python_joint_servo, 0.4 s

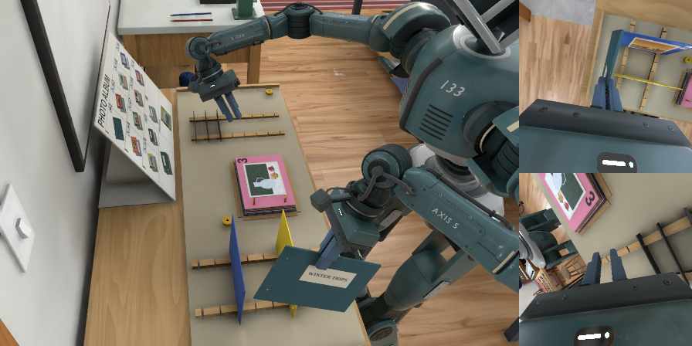R joints 76 50 -82 62 -67 101 -46, 474 -323 97, -39 42 -82, 75 -38 -55, 18. L joints 99 66 -85 123 78 -91 -131, 447 283 235, 38 9 -92, -9 -99 -14, 3. Torso joints 420. Base. Camera 698 691 884, -21 -69 -70, -97 25 5
right.servo_j([1.321, 0.868, -1.426, 1.085, -1.168, 1.767, -0.810])
right.gripper.move(0.018)
left.servo_j([1.721, 1.152, -1.491, 2.147, 1.357, -1.580, -2.279])
left.gripper.move(0.003)
torso.move(0.420)
base.move(0.000, 0.000, 0.000)

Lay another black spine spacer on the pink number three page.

right.servo_j([1.375, 0.967, -1.471, 1.323, -1.497, 1.589, -1.000])
left.servo_j([1.722, 1.152, -1.490, 2.147, 1.358, -1.581, -2.278])
left.gripper.move(0.000)
